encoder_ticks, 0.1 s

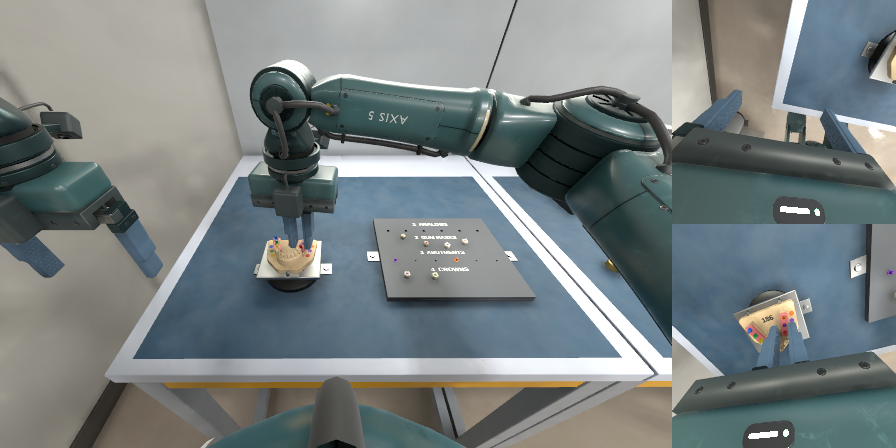R joints 101 6 -86 87 -79 95 -90, 409 56 72, -2 1 -100, -13 -99 -1, 13. L joints -7 125 26 128 -53 81 -134, 311 277 124, 0 0 -100, 0 -100 0, 110. Torso joints 273. Base. Head 0 40. Camera 114 0 351, 77 0 -64, 0 -100 0
3192,2111,1073,3040,1154,3132,1025,13,1963,3467,2345,3508,1444,2967,520,110,273,0,0,2048,2049,2502

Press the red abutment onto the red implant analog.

3192,2111,1073,3040,1154,3132,1026,13,1964,3467,2344,3509,1444,2967,520,110,273,0,0,2048,2049,2502
